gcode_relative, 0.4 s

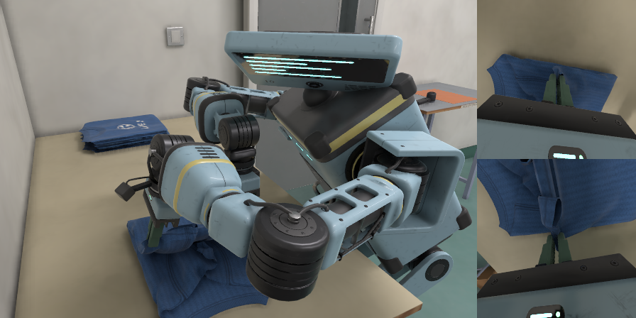R 357 91 110, -1 0 -100, 26 -97 0, 8. L 556 144 110, 28 -5 -96, 24 -96 12, 5. Base. Camera 495 783 572, -18 -90 -41, -98 19 0

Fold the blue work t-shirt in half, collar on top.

T1 G91 G1 X-7.7 Y30.0 Z-27.9 A0.0 B0.0 C0.0 S6.6
T2 G91 G1 X-7.9 Y29.9 Z-28.5 A-1.5 B-0.5 C0.0 S6.2
